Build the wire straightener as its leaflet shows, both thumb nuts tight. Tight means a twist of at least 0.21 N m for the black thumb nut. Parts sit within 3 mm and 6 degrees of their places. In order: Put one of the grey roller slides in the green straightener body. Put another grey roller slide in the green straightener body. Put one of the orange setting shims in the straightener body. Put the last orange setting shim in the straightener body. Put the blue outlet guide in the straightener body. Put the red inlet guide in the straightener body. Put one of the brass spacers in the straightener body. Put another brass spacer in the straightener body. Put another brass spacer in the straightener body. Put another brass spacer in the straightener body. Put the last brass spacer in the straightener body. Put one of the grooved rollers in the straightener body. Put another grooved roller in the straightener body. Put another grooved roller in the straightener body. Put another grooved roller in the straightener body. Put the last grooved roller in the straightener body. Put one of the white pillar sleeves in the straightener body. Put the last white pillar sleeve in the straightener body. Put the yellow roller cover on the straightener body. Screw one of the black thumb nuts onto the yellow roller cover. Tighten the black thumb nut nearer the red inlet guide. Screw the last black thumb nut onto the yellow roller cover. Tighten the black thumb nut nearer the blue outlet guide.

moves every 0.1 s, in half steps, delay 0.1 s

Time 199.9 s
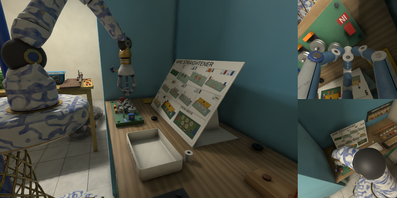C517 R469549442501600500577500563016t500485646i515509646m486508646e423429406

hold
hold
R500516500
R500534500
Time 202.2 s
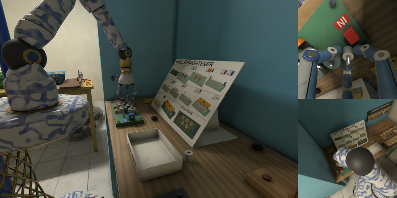C517 R469557442501600500577499563027t500478646i519511646m481511646e425432408

R514426476
R525438455t500499500
R535456435
R546478414500494502500
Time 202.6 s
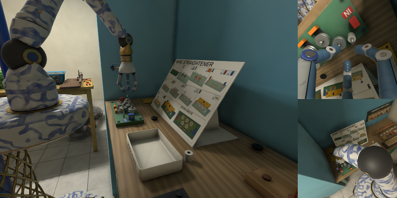C517 R473543435501600500577499563034t500475646i521513646m479512647e422426398

R556494399500488502500
R561498392499484504500e526500474
R560500390497482504500
R560500390499480504500
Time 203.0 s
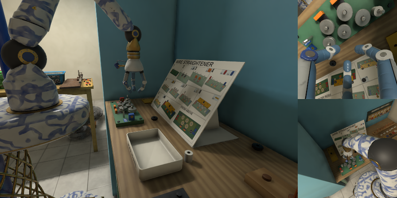C517 R485541413498600501571501570034t500475646i521513646m479512647e428425391

R560500390499478504500
R560500390499478504500
R560500390500478502500
R560500388502476502500
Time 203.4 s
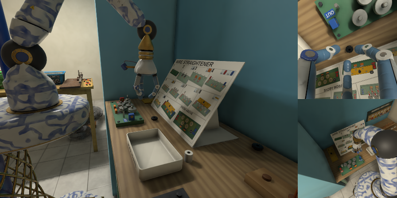C517 R498541389494600501558502581034t500475646i521513646m479512647e439428384

R560500388501476504500
R560500390501476504500
R559500392502476502500
R560500390502478502500
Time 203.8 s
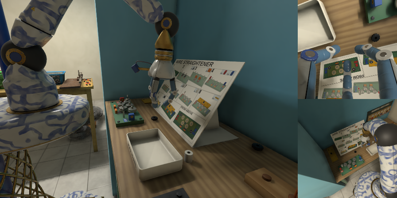C517 R511541364490600502542502591034t500475646i521513646m479512647e451435374

R558500390502480502500
R557502394502480502500e552552453
R552506401500482502500
R541524419500486500500
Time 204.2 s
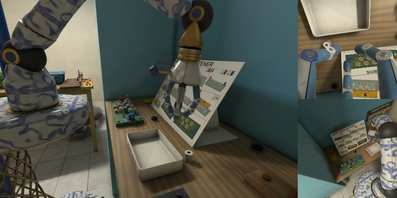C517 R524541341487599503527501596034t500475646i521513646m479512647e464447363

R527546442502488500500
R513552470500492500500
R502546490500496498500
R496526501500498498500
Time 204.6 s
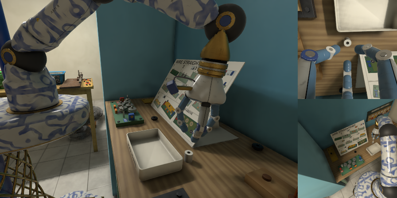C517 R529551330486599503520500598034t500475646i521513646m478512647e469456357

R498508502
hold
hold
R498518502
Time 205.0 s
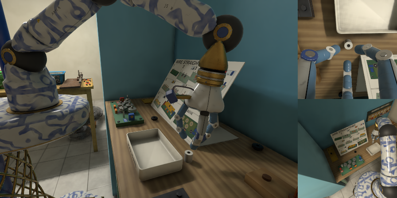C517 R529553330486599503519500598034t500475646i521513646m478512647e469456357

R495536505
R495542505
R495538503
R496534501
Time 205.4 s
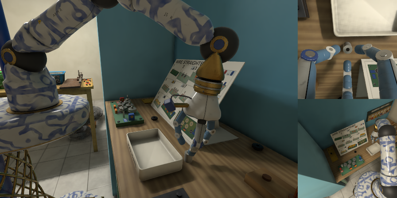C517 R528560331486599503519500598034t500475646i521513646m478512647e471459357

R496528501
R498516502
hold
hold
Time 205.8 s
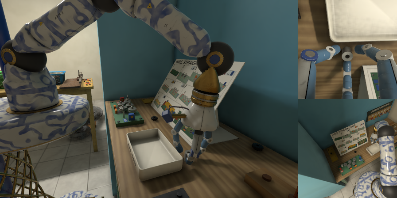C517 R527565331486599503519500598034t500475646i521513646m478512647e472460357

Rt500502500i499499500m502499500
Rt500505500i497498500m504498500
hold
Rt500505500i497498500m504498500
Rt500505500i497498500m504497500
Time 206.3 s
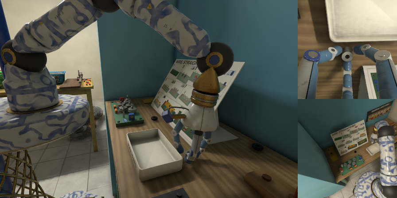C517 R527565331486599503519500598025t500480646i519511646m482510647e472460357

Rt500505500i497498500m504497500
Rt500505500i497498500m504497500
Rt500499500i496498500m501500500
Rt500503498i496498498m505497497
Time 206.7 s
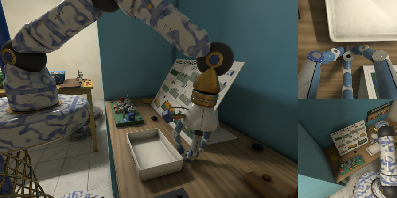C517 R527565331486599503519500598019t500484647i517510647m485509647e472460357

Rt500508496i491495495m510494494
hold
hold
R502476498
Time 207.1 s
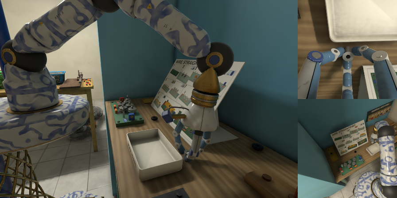C517 R527565331486599503519500598017t500485646i515509646m486508646e472460357

R504450501
R501430508
R493424517
R474434534
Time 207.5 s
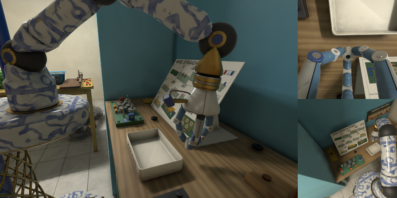C517 R527552333487599503519500598017t500485646i515509646m486508646e468453358

R455452554t500509496i491494495m511494494e459442540
R436476571t500510495i490493494m513493493
R424492585i489492494
R417498588500500500500
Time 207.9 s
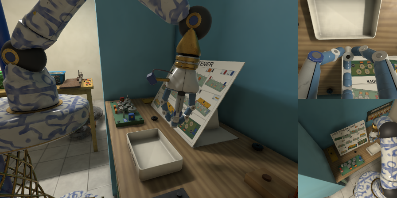C517 R514545347487599503519500598017t500485646i515509645m486508646e456439367

R415500590
R415502592
R415502592
R414500594502498500500
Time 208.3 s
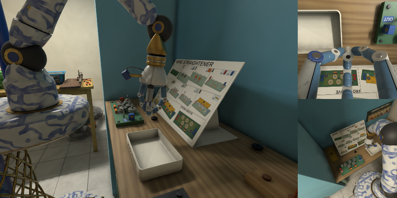C517 R495545367488599502519500598016t500485646i515509645m486508646e442429375

R415500592
R417500590
R422500583
R440500563
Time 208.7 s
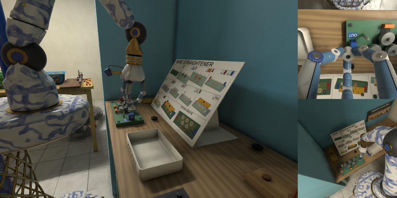C517 R477545386489599502518500598016t500485646i515509645m486508646e429423378

R461500542
R482502522
R495500507t500508497i492494496m511494495
Rt500507497i494495497m509495496
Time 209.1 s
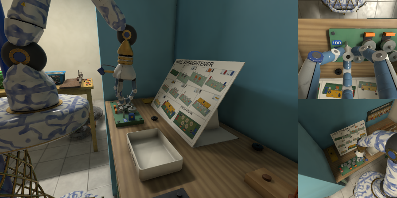C517 R472545392488599502519500598017t500485646i515509645m486508646e426422379

hold
R500502500
R500510500499500496500
R500516500495500493500
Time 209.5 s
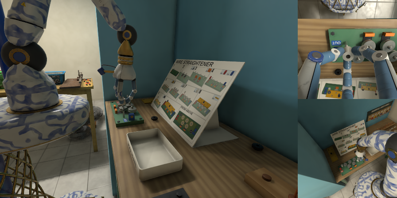C517 R472546392489599502519500598017t500485646i516509646m486508646e426422379

R498514500497500495500
R498510498
R500508498
R500506500
